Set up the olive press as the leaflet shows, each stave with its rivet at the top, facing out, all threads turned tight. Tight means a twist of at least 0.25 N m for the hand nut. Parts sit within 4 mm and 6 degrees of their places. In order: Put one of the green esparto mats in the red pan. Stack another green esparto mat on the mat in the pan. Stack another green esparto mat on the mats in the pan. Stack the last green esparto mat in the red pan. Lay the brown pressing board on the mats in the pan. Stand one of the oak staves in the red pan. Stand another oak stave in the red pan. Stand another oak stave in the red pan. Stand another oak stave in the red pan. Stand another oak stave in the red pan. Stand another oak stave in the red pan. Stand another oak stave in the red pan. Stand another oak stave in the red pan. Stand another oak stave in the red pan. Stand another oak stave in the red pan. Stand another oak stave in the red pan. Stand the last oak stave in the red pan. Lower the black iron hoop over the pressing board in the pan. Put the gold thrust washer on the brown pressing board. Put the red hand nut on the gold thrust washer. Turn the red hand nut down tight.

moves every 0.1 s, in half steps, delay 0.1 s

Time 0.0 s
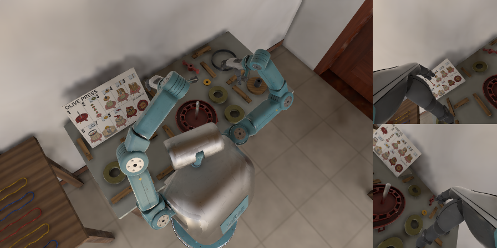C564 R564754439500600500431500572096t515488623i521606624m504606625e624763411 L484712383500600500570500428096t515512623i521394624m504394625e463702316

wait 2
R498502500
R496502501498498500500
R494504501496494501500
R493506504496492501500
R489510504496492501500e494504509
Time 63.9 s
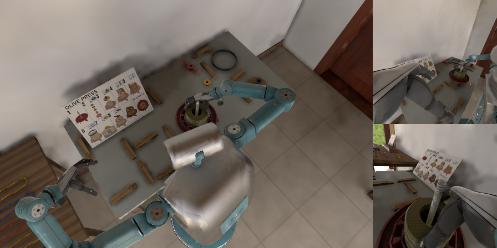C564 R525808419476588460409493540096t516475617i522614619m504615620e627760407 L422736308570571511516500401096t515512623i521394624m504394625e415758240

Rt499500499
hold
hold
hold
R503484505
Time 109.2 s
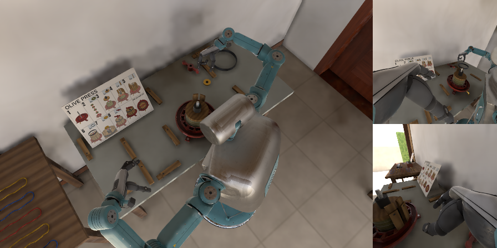C564 R537788475491574433401499512030t515515624i515578626m506543574e625764470 L467736309564571531544500410096t515512623i521394624m504394625e481758242

R498500519506506499500
R496504542510512498500
R495508566518520496500
R493514583522526496500
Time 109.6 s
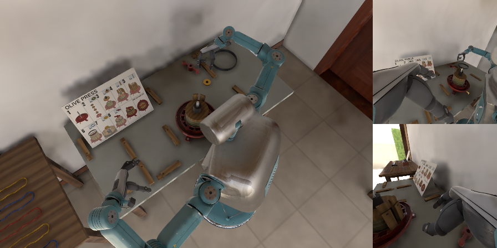C564 R536788481488577438402499518030t515515624i515578626m506543574e625764470 L467736309564571531544500410096t515512623i521394624m504394625e481758242

R492518591523528493500
R490524592525528491500
R490528590525530491500
R490532588524530489500
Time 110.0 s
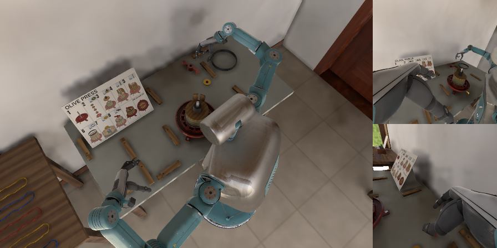C564 R534793501482587455407500537030t515515624i515578626m506543574e622764472 L467736309564571531544500410096t515512623i521394624m504394625e481758242

R492536588524528487500
R491542586524528487500
R491546584524530487500
R490550582521530485500
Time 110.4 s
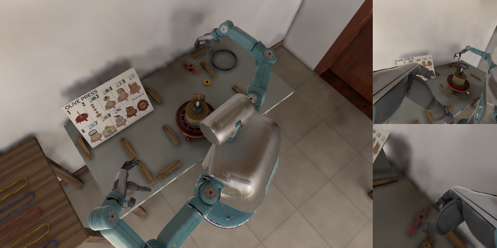C564 R532801520482595473417500556030t515515624i515578626m506543574e616766474 L467736309564571531544500410096t515512623i521394624m504394625e481758242

R490556578521528483500
R489562574521528481500
R488568570519530482500
R489570564517528482500
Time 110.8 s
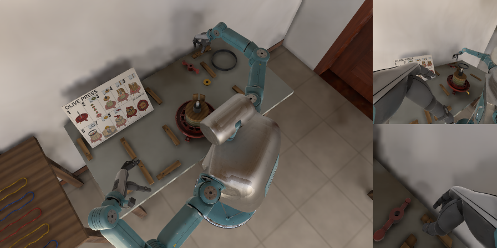C564 R530813537490599490430500571030t515515624i515578626m506543574e608768477 L467736309564571531544500410096t515512623i521394624m504394625e481758242

R492562549515522485500e455512509
R494548532512516487500
R497524517507510493500
R499510504
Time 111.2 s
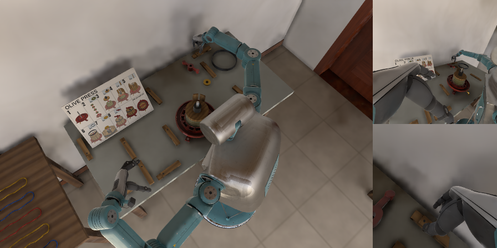C564 R529825547500600499442500581030t515515624i515578626m506543574e597772479 L467736309564571531544500410096t515512623i521394624m504394625e481758242

hold
hold
hold
R500516500t500503500i500498500
R500532500t500507499i501494499m500500499
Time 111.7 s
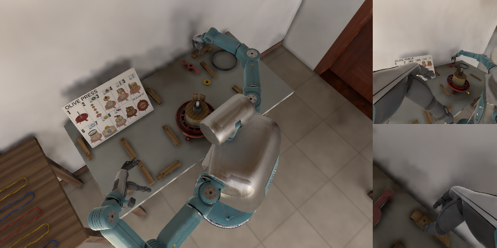C564 R529825547500600500442500581030t515515624i515578626m506543574e597772479 L467736309564571531544500410096t515512623i521394624m504394625e481758242

R500548500t500503500i500497500m500500501
R500554498t500503500i500497500m500501500
R500544498t500504500i500496500m500501498
R500528500t500499500i500499500m500501500
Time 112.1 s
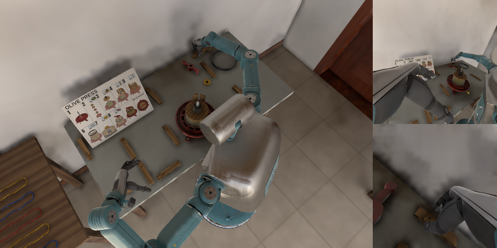C564 R529835546500600500442500581024t516520624i515574625m506544574e596775479 L467736309564571531544500410096t515512623i521394624m504394625e481758242

R500512500i500501500m500500501
hold
Rt500499500
Rt500503500i500497500
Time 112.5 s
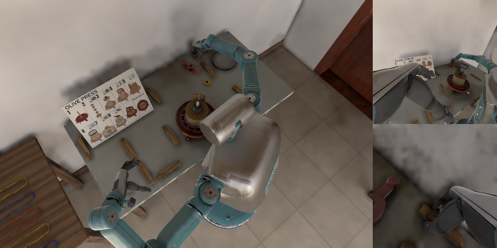C564 R529838546500600500442500581025t515519624i515574625m506544574e596776479 L467736309564571531544500410096t515512623i521394624m504394625e481758242

Rt500505500i500495500
Ri500495500
Rt500504500i500495500
Rt500504500i500495500
Ri500495500
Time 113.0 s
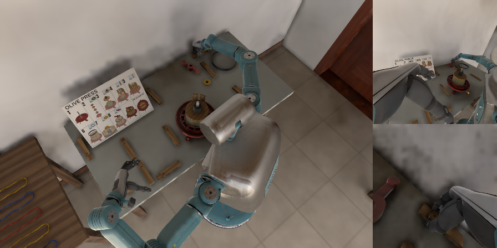C564 R529838546500600500442500581016t516524624i516568626m506544574e596776479 L467736309564571531544500410096t515512623i521394624m504394625e481758242

Rt500504500i500495500
Rt500501499i500497499
Rt500505499i500494498m500500498
Rm500500497
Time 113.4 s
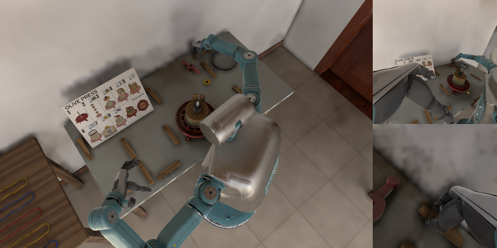C564 R529838546500600500442500581014t515525624i515565626m506544574e596776479 L467736309564571531544500410096t515512623i521394624m504394625e481758242

Rt500506499m500500497
Rm500500497
R500498500m500500497
R502488502m500500497
R505474503
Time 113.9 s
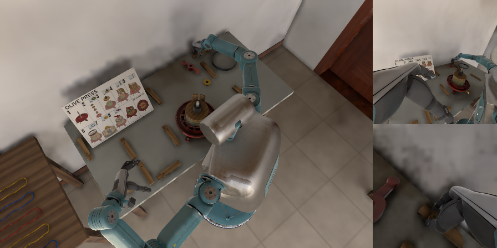C564 R529838546500600500442500581014t515526624i515565625m506544570e596776479 L467736309564571531544500410096t515512623i521394624m504394625e481758242

R509458506i501495499m500500498
R512446510
R519442514
R526446517
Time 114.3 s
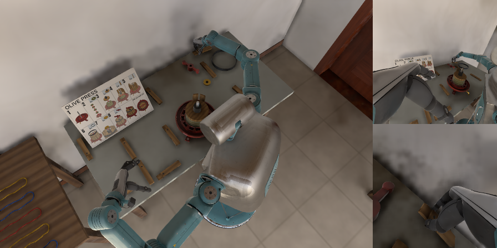C564 R531830548500600500442500581014t515526624i515565625m506544567e598773479 L467736309564571531544500410096t515512623i521394624m504394625e481758242

R531450520
R531454522
R529464521
R522476516
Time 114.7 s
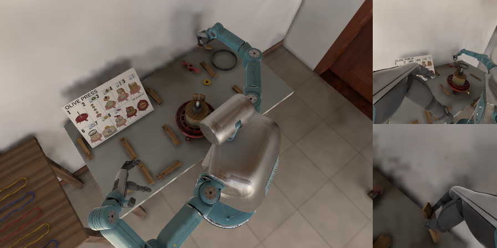C564 R537819552500600500442500581014t515526624i515565625m506544567e600771479 L467736309564571531544500410096t515512623i521394624m504394625e481758242

R512488510
R503496504502500500500
hold
R500500500
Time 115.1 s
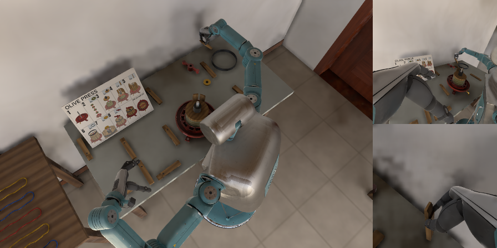C564 R540816554500600500442500581014t515526624i515565625m506544567e600770479 L467736309564571531544500410096t515512623i521394624m504394625e481758242

hold
Rt501509498i501492498m500500499
Rt501510498i501491498m500501498
R500496500m500500497
R500494500m500501497
R499484496500498500500
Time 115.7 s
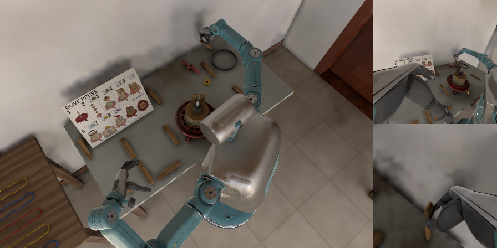C564 R540815554500600500442500581013t515527624i515565625m506544564e600770479 L467736309564571531544500410096t515512623i521394624m504394625e481758242

R498468490498496502500
R493452475495488505500
R486446454493478507500
R483448436492470510500
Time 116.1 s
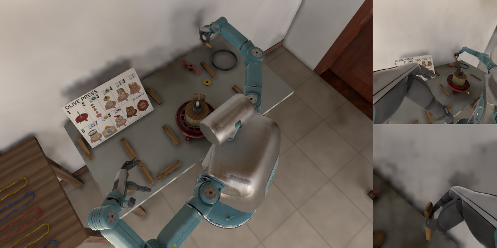C564 R538808550498600498437500578013t515527624i515565626m506545563e603768478 L467736309564571531544500410096t515512623i521394624m504394625e481758242

R481452426488466511500
R479456421486464511500
R477460419486464511500
R475466417486464509500
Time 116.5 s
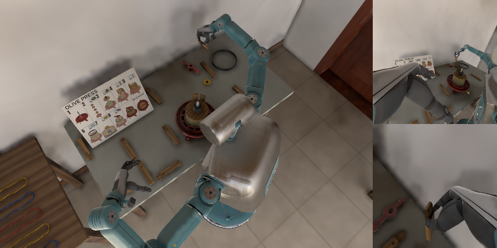C564 R535799536492599491422500563013t515527624i515565626m506545563e607766477 L467736309564571531544500410096t515512623i521394624m504394625e481758242

R475470417485464507500
R474472415485464507500
R474474415483464508500e500490502
R472476414483464506500
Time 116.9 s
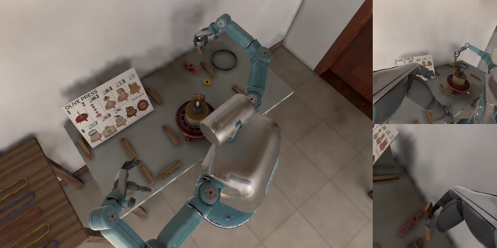C564 R530792519490597479409500541013t515527624i515565626m506545563e610766477 L467736309564571531544500410096t515512623i521394624m504394625e481758242

R472478414483464506500
R472484412482464504500
R472484414482464502500
R472486412482464502500
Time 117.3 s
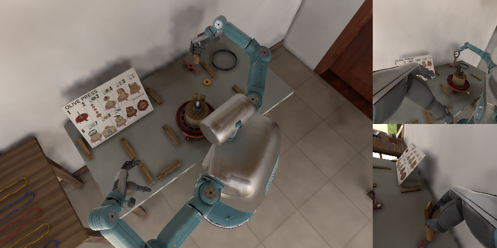C564 R524788500494594466401499516013t515527624i515565626m506545563e608765477 L467736309564571531544500410096t515512623i521394624m504394625e481758242

R470488412484464499500
R470490412484464499500
R470490412484466499500
R470494412483466497500
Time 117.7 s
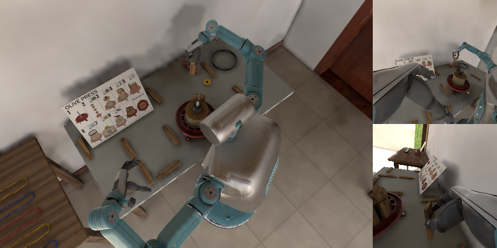C564 R518784478506588453401500487013t515527624i515565626m506545563e599766479 L467736309564571531544500410096t515512623i521394624m504394625e481758242

R470498412483466495500
R470500412483466495500e446506503
R469504410485464495500e441504502
R471508410487464495500e436510499
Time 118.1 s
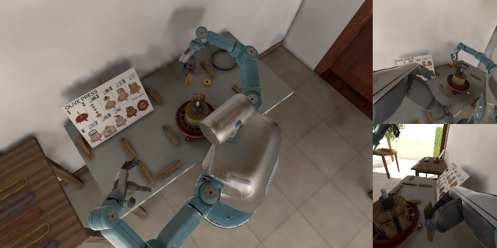C564 R513784462519583447406500465013t515527624i515565626m506545563e590767480 L467736310564571531544500410096t515512623i521394624m504394625e481758242

R472514414486466493500e438512497
R484520424488474492500
R503526436493484495500
R515528452
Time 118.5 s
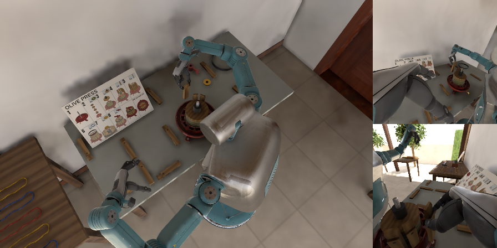C564 R508787442537576446418500443013t515527624i515565626m506545563e578770479 L467736309564571531544500410096t515512623i521394624m504394625e481758242

R518522468
R512514481498500500500
R507506493
hold
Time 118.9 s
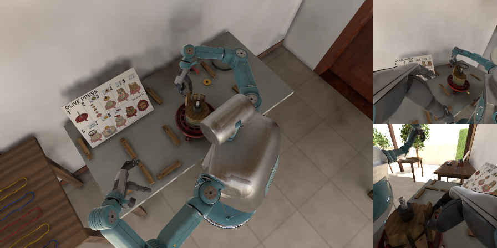C564 R511791436538575446419499441013t515527624i515565626m506545563e581772479 L467736309564571531544500410096t515512623i521394624m504394625e481758242

R500500500
hold
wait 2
R500502500
R502504500498500498500
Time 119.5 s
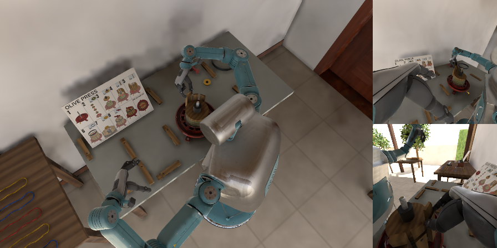C564 R511791436538575446419499442013t515527624i515565626m506545563e581772479 L467736309564571531544500410096t515512623i521394624m504394625e481758242

R502506498496500499500
R502508498496500499500
R500508498
R500510500498500500500
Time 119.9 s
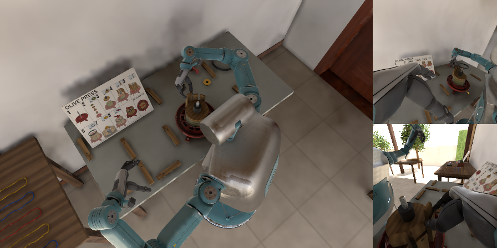C564 R512793435539573444419498442013t515527624i515565626m506545563e581773479 L467736309564571531544500410096t515512623i521394624m504394625e481758242

R500512500
R500512500
R500510500
R500508500
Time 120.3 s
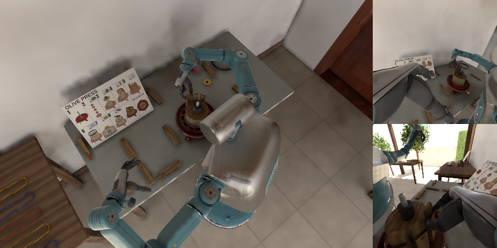C564 R512795435539573444419498442013t515527624i515565626m506545563e582774479 L467736309564571531544500410096t515512623i521394624m504394625e481758242

hold
R500502500
hold
hold
hold
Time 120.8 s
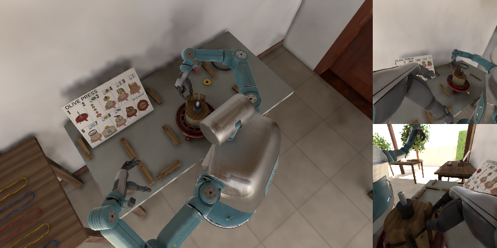C564 R512796435539573444419498442013t515527624i515565626m506545563e582774479 L467736309564571531544500410096t515512623i521394624m504394625e481758242

R500506500
R500512500
R500516500
R500514500t501507498i501493498
R500508500t500502500i500498500
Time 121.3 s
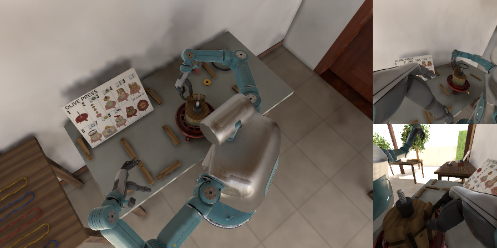C564 R512798435539573444419498442013t515527624i515565626m506545563e582775479 L467736309564571531544500410096t515512623i521394624m504394625e481758242

Rt500499500i500501500
R500500500t500499500i500501500
Rt500498500i500502500
Rt500498500i500502500
Rt500497500i500503500
